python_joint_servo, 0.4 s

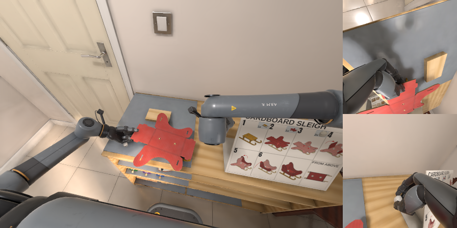R joints 82 57 -87 125 -139 98 -38, 485 -113 182, 34 9 -94, 65 -75 16, 13, tips 16 32 124, 25 62 124, 6 62 124, -14 43 56. L joints -11 58 -15 90 -66 57 -94, 457 255 70, 34 -94 -2, 2 -2 100, 0, tips 16 -39 123, 24 -51 124, 6 -52 124, -14 -43 56. Torso joints 639. Base. Head 10 50. Camera 126 13 649, 63 11 -77, 17 -99 0
right.servo_j([1.431, 0.987, -1.519, 2.187, -2.424, 1.714, -0.657])
right.gripper.move(0.013)
right.move_thumb(0.016, 0.032, 0.124)
right.move_index(0.025, 0.062, 0.124)
right.move_middle(0.006, 0.062, 0.124)
right.move_ring(-0.014, 0.043, 0.056)
left.servo_j([-0.194, 1.017, -0.262, 1.569, -1.144, 0.994, -1.646])
left.gripper.move(0.000)
left.move_thumb(0.016, -0.039, 0.123)
left.move_index(0.024, -0.051, 0.124)
left.move_middle(0.006, -0.052, 0.124)
left.move_ring(-0.014, -0.043, 0.056)
torso.move(0.639)
base.move(0.000, 0.000, 0.000)
head.move(0.173, 0.874)

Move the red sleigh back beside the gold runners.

right.gripper.move(0.000)
right.move_thumb(0.018, 0.047, 0.119)
right.move_index(0.025, 0.055, 0.122)
right.move_middle(0.006, 0.054, 0.121)
right.move_ring(-0.013, 0.043, 0.056)
left.servo_j([-0.186, 1.006, -0.270, 1.551, -1.146, 0.996, -1.657])
left.move_thumb(0.023, -0.074, 0.102)
left.move_index(0.022, -0.029, 0.113)
left.move_middle(0.006, -0.035, 0.113)
left.move_ring(-0.013, -0.043, 0.056)
head.move(0.172, 0.871)
